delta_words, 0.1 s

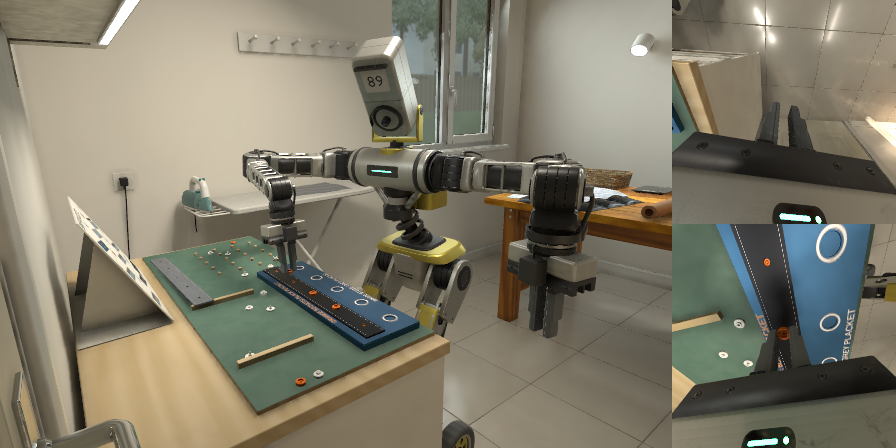R -140 377 1031, 7 99 -10, 82 0 57, 16. L 302 314 564, 0 100 0, 42 0 -91, 14. Base. Camera 1245, -1 25 97, 100 4 0

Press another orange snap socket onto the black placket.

R right 1 down 6 near 1 tipaway 0 close 16 L right 0 tipaway 0 B500500500
